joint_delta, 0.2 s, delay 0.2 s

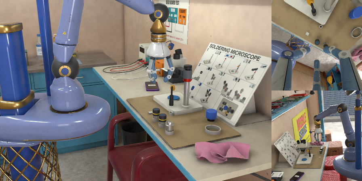R joints -13 7 -19 111 3 63 59, 437 -25 186, 0 2 -100, 40 -92 -1, 43, tips 0 -29 146, 25 15 147, -25 15 147. Torso joints 541. Base. Camera 397 -1118 507, -4 95 -32, 100 4 -1

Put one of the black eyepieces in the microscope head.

R520569502593523339467499t500501500i500500499m500500500 B500500500
